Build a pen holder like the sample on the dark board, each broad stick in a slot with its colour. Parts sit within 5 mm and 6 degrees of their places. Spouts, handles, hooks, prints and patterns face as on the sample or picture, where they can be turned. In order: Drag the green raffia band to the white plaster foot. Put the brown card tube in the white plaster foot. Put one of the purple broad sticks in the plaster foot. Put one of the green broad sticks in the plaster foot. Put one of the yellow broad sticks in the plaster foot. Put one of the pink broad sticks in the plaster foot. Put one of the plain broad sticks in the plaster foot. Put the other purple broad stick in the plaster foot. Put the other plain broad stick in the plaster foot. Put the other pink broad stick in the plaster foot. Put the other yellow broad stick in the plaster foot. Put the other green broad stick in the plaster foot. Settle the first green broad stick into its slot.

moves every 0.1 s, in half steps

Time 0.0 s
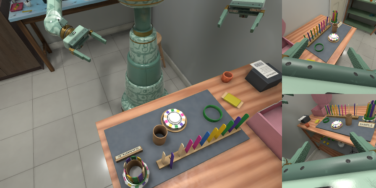C555 R451613386585533459455507411110e397567475 L590594392449543426424517562110e597567502

hold
B502496500
B508487500
B515476500
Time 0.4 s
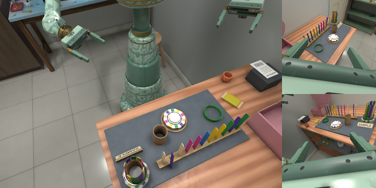C555 R448612384585533459455506411110e395567473 L588594390449543425424517562110e594567500

B522465500
B527456500
B530451500
B530451500
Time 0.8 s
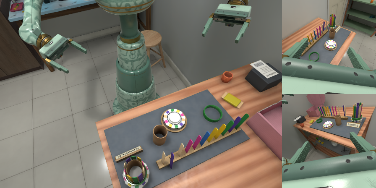C555 R429613368585533459455507411110e378567460 L568594374449543426424517562110e578567487

B529453500
B525459500
B520466500
B514478500
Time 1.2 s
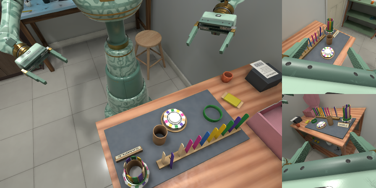C555 R413613356585533459455507411110e361567446 L552594362449544426424517562110e560567473

B506490500
hold
hold
hold
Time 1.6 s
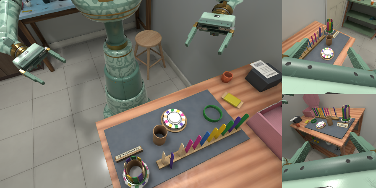C555 R413612356585533459455507411110e358567444 L552594362449543426424517562110e558567471

hold
hold
hold
hold
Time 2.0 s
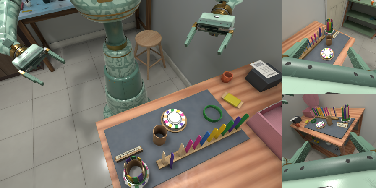C555 R412613356585533459455507411110e358567444 L552594361449543426424517562110e558567471

hold
hold
hold
L500498500
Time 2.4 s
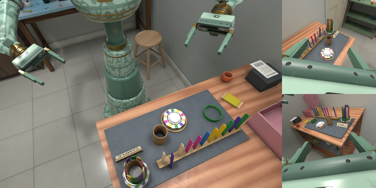C555 R412613355585533459455507411110e359567444 L552594361449543426424517562110e558567471

R502504501
R502510501e491504496 Le504506501
R500514500e484508496 Le507512503
R498516499e488512498 Le509514504
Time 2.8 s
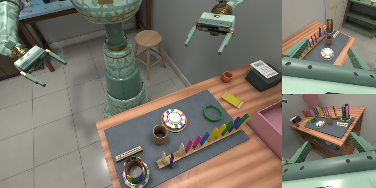C555 R412615355585533459455507411110e357568444 L552594362449543426424517562110e559568472

R497518501e493516497 Le509514504
R499524502e493520497 L502498501e511516504
R502528501e493524497 L502498501e514518503
R500530500e494526498 Le514520503
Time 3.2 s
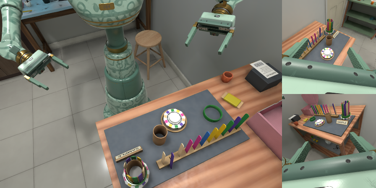C555 R412621356585533459455507411110e355572443 L552594362449543426424517562110e561572473

R498532499e494530498 L500498500e516522504
R500536500e493532497 Le518524503
R500536500e493534497 Le518524503
R500538500e494536498 L502498501e518524503
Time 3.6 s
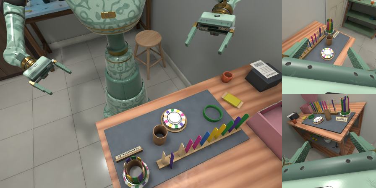C555 R412629356585533459455507411110e354579442 L552594362449543426424517562110e565577473

R500542500e495536496 Le519526501
R500544500e495538496 Le519524501
R500542500e497538497 Le519524501
R500542500e497538497 Le518524498
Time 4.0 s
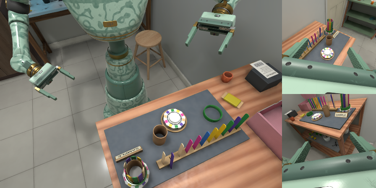C555 R412639356585533459455507411110e353588441 L552594362449544426424517563110e570582473

R500542500e497538497 L503498499e518522498
R499544502e497538497 Le518522498
R500542500e497536497 Le518522498
R500542500e497538497 Le518522498
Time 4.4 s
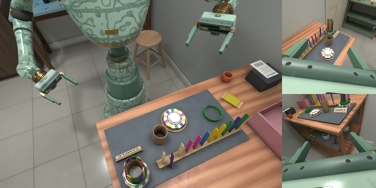C555 R412649356585533459455507411110e353596441 L552594362449544426424517563110e574587473

R500538500e496536499 Le516522497
R499538502e494534498 Le516522497
R500534500e494534498 Le516520497
R500532500e494534498 L500500500e514522497
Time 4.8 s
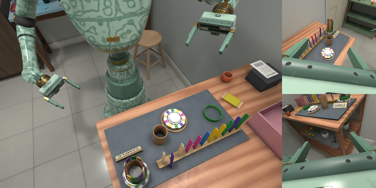C555 R412657356585533459455507411110e352604440 L552594362449544426424517563110e578592472

R500530500e492530499 Le515522495
R500526500e494526498 Le512518496
R500522500e498520499 L500500500e507514498
R499518502e499516497 Le505512498
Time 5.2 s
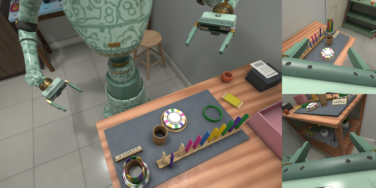C555 R412663355585533459455507411110e351610440 L552594361449544426424517563110e580595470

R499516502e497514497 Le504510500
R500512500e497510497
R500508500e499506497
Re498502499
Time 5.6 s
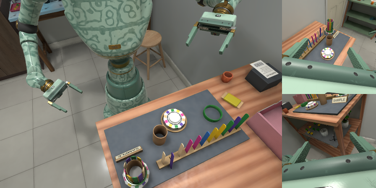C555 R412665356585533459455507411110e350612439 L552594361449544426424517563110e581597470

hold
hold
hold
L502502501498498499500
L503502497497498497500
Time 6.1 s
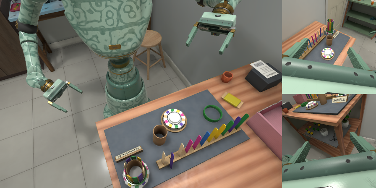C555 R412665356585533459455507411110e350612439 L552594361449543426424517562110e581597470

L505502491496498494500
L508504484495498492500
L512504479492498488500
L514504473487496482500e504502489
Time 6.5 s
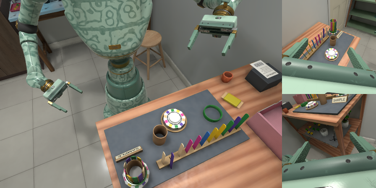C555 R412665356585533459455507411110e350612439 L554595358453543423424525560110e581598468

L516504470486494480500e505502487
L520504465483496477500e504504482
L521502461481496471500e503506480
L522500457478494466500e504506478
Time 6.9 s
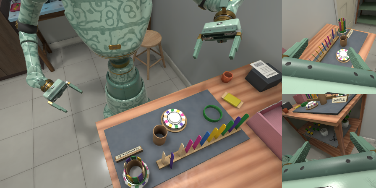C555 R412665356585533459455507411110e350612439 L558596350463540416429546553110e583599464

L523498455477496464500e505506476
L522494453474496460500e504506474
L518488451472496455500e504506472
L514482452470498450500e505506470
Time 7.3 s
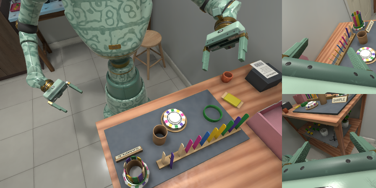C555 R412665356585533459455507411110e350612439 L563594339477532408447575539110e584600458

L510478450469500446500e506504466
L503472452467502441500e506504466
L495468456464504435500e506502466
L486464458462506430500e505500463
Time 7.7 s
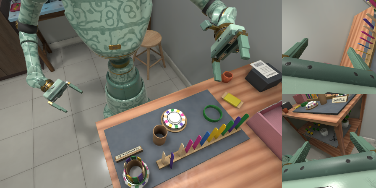C555 R412665356585533459455507411110e350612439 L564589329486516402488598517110e585601451

L474462462461508428500e505498463
L461462466460510425500e507496464
L450466473461512421500e507492464
L438472479461514417500e507490464
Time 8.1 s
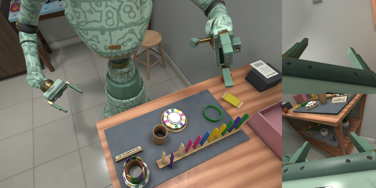C555 R412665356585533459455507411110e350612439 L556581321481495402544589487110e587600442

L428480486460518414500e509488465
L420494496460520414500e508486467
L416508503460522412500
L414522508461526411500
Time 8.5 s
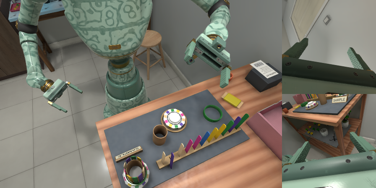C555 R412665356585533459455507411110e350612439 L539580319459485410583535456110e588597435

L416540513464528409500
L423558518464530409500e511478472
L436572523465532410500e507480475
L450586526468532409500e508478478
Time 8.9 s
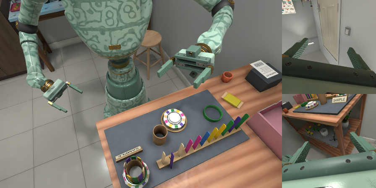C555 R412665356585533459455507411110e350612439 L522592323433499426569463438110e590593429

L467598526470534410500e508476478
L484606526474534411500e508476479
L504610525477534414500
L523608524480534418500
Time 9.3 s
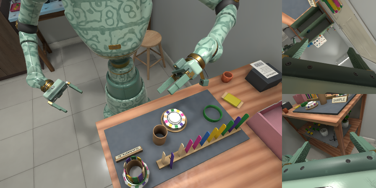C555 R412665356585533459455507411110e350612439 L518615329426534441511421440110e591588424

L540604524483534419500
L554596520486530422500
L566586516489530426500
L576576514493528429500
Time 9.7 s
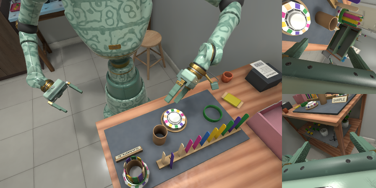C555 R412665356585533459455507411110e350612439 L530636333444568453450427454110e593583421

L581564511493526433500
L584554510495524438500
L584542508498520444500
L579530506497518450500
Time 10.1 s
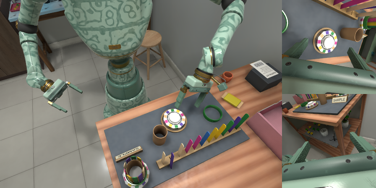C555 R412665356585533459455507411110e350612439 L548649336472586458415458470110e594580420

L575524505500516455500e504484495
L567518504500512460500e503484493
L559510503500510466500
L548506503502508473500
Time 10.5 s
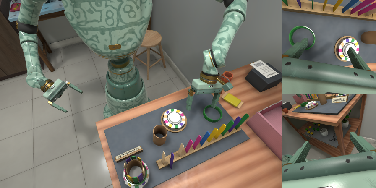C555 R412665356585533459455507411110e350612439 L564653337495591460403486480110e594577419

L540502502501506479500
L529502502500506483500
L518500503500504489500
L508500501
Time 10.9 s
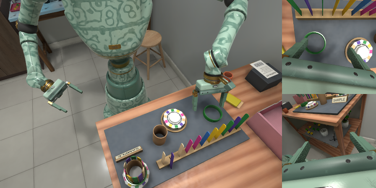C555 R412665356585533459455507411110e350612439 L570654337506592460401499484110e595577420

hold
hold
hold
hold
L502520501500500500460
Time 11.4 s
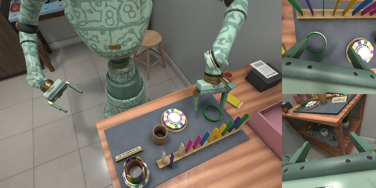C555 R412665356585533459455507411110e350612439 L571654337506592460401499484104e595577420

L506542502500498500460
L506558502500498500460
L506564502500500500460
L503556503500500500466
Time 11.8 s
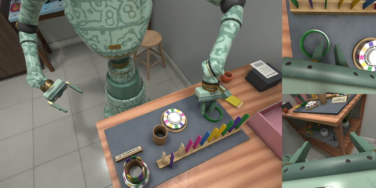C555 R412665356585533459455507411110e350612439 L572667338506592461401499483024e592582418

L501540503
L500520500
hold
hold
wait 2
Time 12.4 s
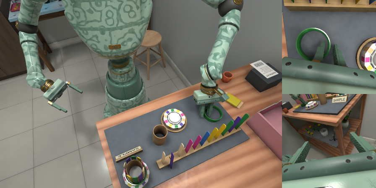C555 R412665356585533459455507411110e350612439 L572671338506592461401499483024e591585417

L499500502500500500483
hold
L502500501
L502498501500500500497
